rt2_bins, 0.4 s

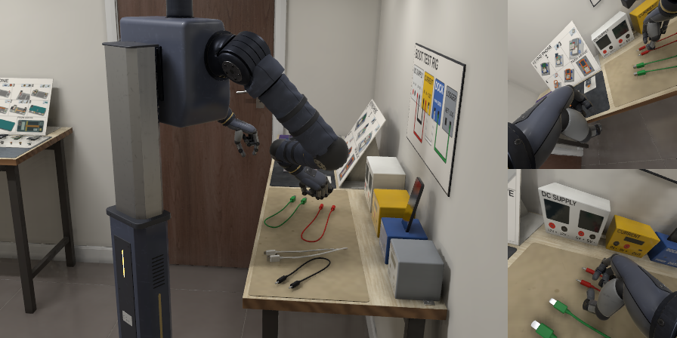R 477 -160 43, 32 16 -93, 47 -89 0, 9, tips 18 29 106, 18 64 108, 6 43 74, -10 40 66, -22 39 60. L 482 161 131, 10 -8 -99, -78 61 -13, 13, tips 15 -27 124, 15 -66 125, 6 -43 74, -10 -40 66, -22 -39 60. Base. Camera -898 -1190 685, 69 66 -30, 69 -72 1

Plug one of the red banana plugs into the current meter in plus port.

0 128 127 124 128 128 128 229 128 128 128 128 128 128 128 128 128 128 128 128 128 128 128 132 127 128 127 127 123 221 128 128 128 128 128 128 128 128 128 128 128 128 128 128 128 128 128 128
